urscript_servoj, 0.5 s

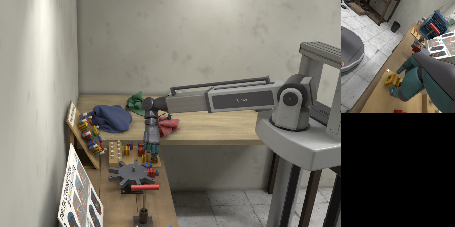R joints 50 72 179 29 -94 -128, 465 -371 40, 0 -1 -100, 27 96 -1, 19, tips 15 21 122, 15 74 123, 6 36 87, -8 31 78, -18 32 70. Torso joints 715. Base. Camera 1131 1182 986, -39 -83 -40, -91 40 7
servoj([0.8758, 1.2489, 0.179, 0.5148, -1.6375, -2.2424])
rq_move(204)
set_thumb([0.015, 0.021, 0.122])
set_index([0.015, 0.074, 0.123])
set_middle([0.006, 0.036, 0.087])
set_ring([-0.008, 0.031, 0.078])
set_little([-0.018, 0.032, 0.070])
set_torso([0.715])
set_base([0.000, 0.000, 0.0000])

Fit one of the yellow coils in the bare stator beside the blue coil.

servoj([0.8759, 1.2366, 0.182, 0.5145, -1.6259, -2.2483])
rq_move(211)
set_thumb([0.015, 0.024, 0.122])
set_index([0.015, 0.070, 0.123])
set_middle([0.006, 0.036, 0.086])
set_ring([-0.009, 0.031, 0.077])
set_little([-0.018, 0.033, 0.071])
